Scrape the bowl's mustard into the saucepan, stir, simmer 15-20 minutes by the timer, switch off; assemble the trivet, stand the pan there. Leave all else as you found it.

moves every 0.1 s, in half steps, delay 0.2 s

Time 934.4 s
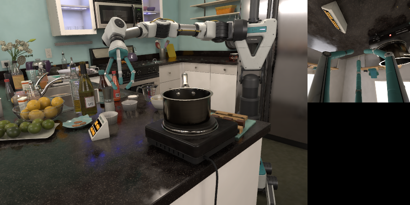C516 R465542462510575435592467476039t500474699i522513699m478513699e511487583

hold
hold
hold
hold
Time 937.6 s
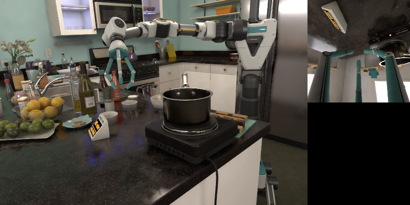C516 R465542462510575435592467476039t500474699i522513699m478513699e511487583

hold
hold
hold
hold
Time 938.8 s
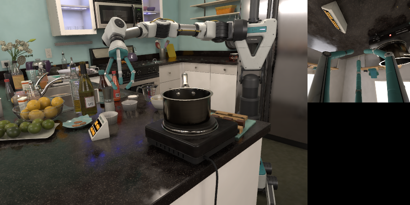C516 R465542462510575435592467476039t500474699i522513699m478513699e511487583

hold
hold
hold
hold
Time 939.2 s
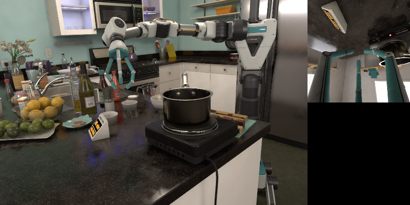C516 R465542462510575435592467476039t500474699i522513699m478513699e511487583

hold
hold
hold
hold
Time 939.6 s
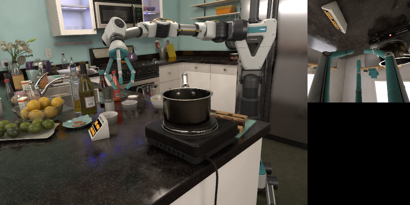C516 R465542462510575435592467476039t500474699i522513699m478513699e511487583

hold
hold
hold
hold
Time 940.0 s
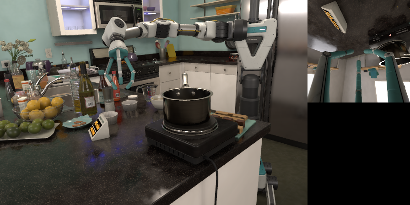C516 R465542462510575435592467476039t500474699i522513699m478513699e511487583

hold
hold
hold
hold
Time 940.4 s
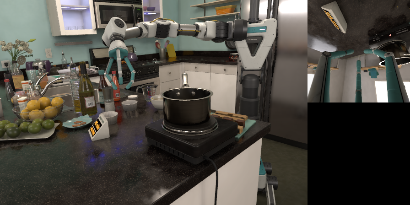C516 R465542462510575435592467476039t500474699i522513699m478513699e511487583

hold
hold
hold
hold
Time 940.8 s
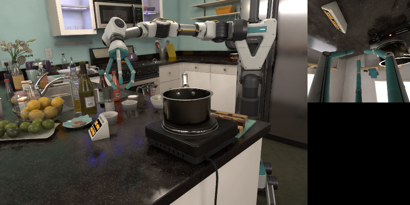C516 R465542462510575435592467476039t500474699i522513699m478513699e511487583

hold
hold
hold
hold
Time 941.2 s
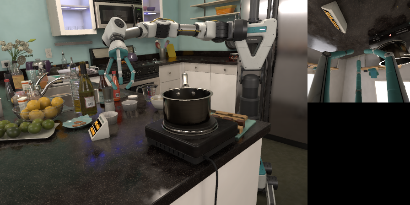C516 R465542462510575435592467476039t500474699i522513699m478513699e511487583

hold
hold
hold
hold
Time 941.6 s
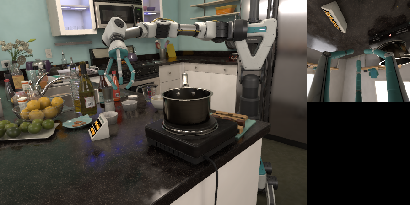C516 R465542462510575435592467476039t500474699i522513699m478513699e511487583

hold
hold
hold
hold
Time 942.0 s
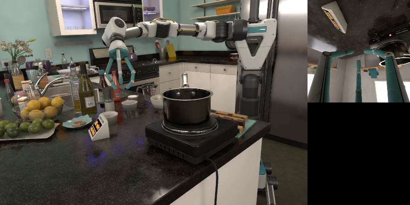C516 R465542462510575435592467476039t500474699i522513699m478513699e511487583

hold
hold
hold
hold
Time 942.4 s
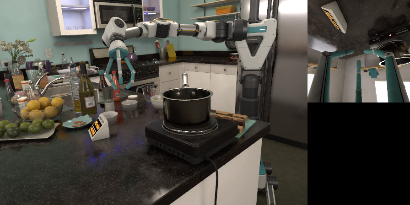C516 R465542462510575435592467476039t500474699i522513699m478513699e511487583

hold
hold
hold
hold
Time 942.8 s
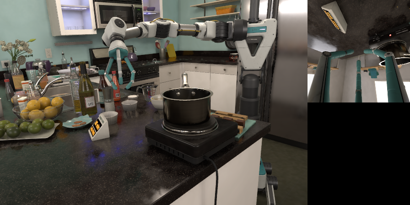C516 R465542462510575435592467476039t500474699i522513699m478513699e511487583

hold
hold
hold
hold
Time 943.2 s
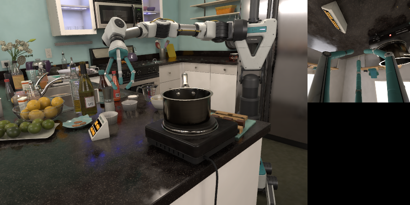C516 R465542462510575435592467476039t500474699i522513699m478513699e511487583

hold
hold
hold
hold
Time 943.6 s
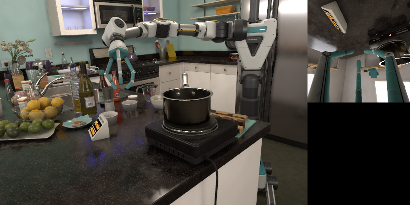C516 R465542462510575435592467476039t500474699i522513699m478513699e511487583

hold
hold
hold
hold
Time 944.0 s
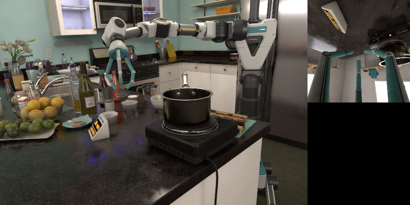C516 R465542462510575435592467476039t500474699i522513699m478513699e511487583

hold
hold
hold
hold
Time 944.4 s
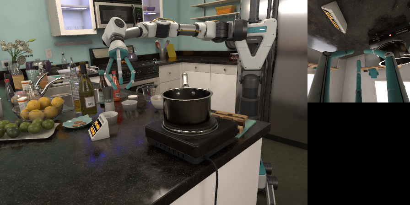C516 R465542462510575435592467476039t500474699i522513699m478513699e511487583

hold
hold
hold
hold
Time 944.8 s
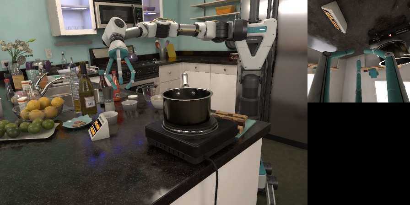C516 R465542462510575435592467476039t500474699i522513699m478513699e511487583

hold
hold
hold
hold
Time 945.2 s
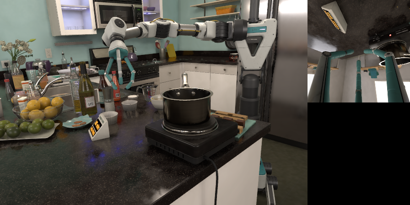C516 R465542462510575435592467476039t500474699i522513699m478513699e511487583

hold
hold
hold
hold
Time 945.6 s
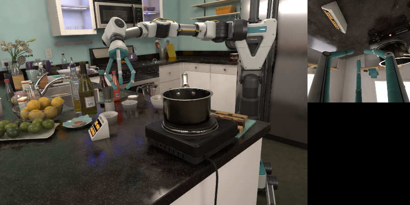C516 R465542462510575435592467476039t500474699i522513699m478513699e511487583

hold
hold
hold
hold
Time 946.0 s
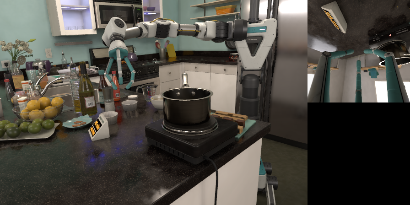C516 R465542462510575435592467476039t500474699i522513699m478513699e511487583

hold
hold
hold
hold
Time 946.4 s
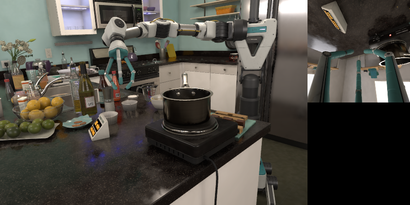C516 R465542462510575435592467476039t500474699i522513699m478513699e511487583

hold
hold
hold
hold
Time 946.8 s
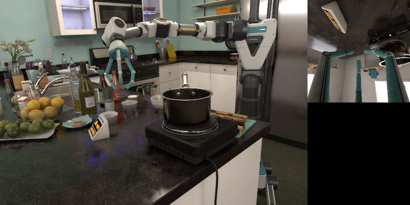C516 R465542462510575435592467476039t500474699i522513699m478513699e511487583

hold
hold
hold
hold
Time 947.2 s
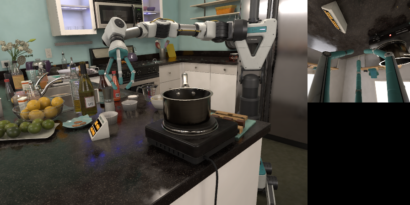C516 R465542462510575435592467476039t500474699i522513699m478513699e511487583

hold
hold
hold
hold
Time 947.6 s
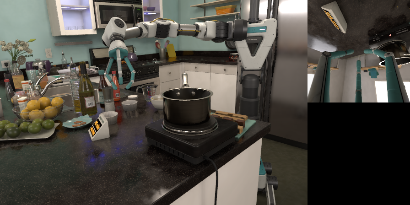C516 R465542462510575435592467476039t500474699i522513699m478513699e511487583

hold
hold
hold
hold
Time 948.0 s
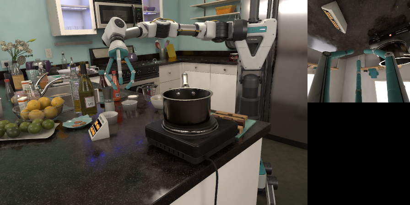C516 R465542462510575435592467476039t500474699i522513699m478513699e511487583

hold
hold
hold
hold
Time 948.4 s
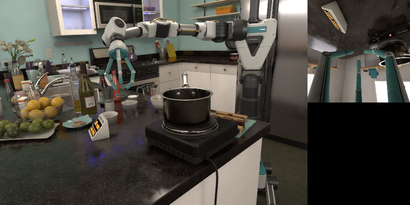C516 R465542462510575435592467476039t500474699i522513699m478513699e511487583

hold
hold
hold
hold
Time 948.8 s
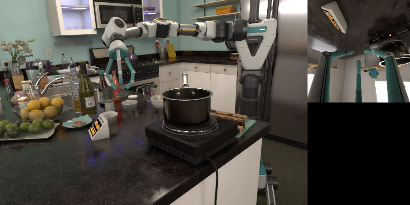C516 R465542462510575435592467476039t500474699i522513699m478513699e511487583

hold
hold
hold
hold
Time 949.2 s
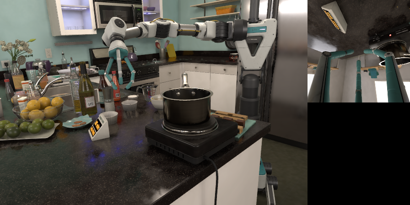C516 R465542462510575435592467476039t500474699i522513699m478513699e511487583

hold
hold
hold
hold
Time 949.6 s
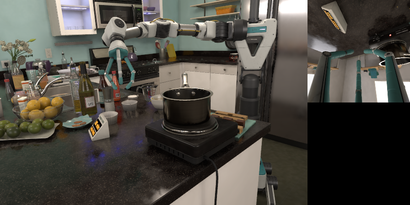C516 R465542462510575435592467476039t500474699i522513699m478513699e511487583

hold
hold
hold
hold
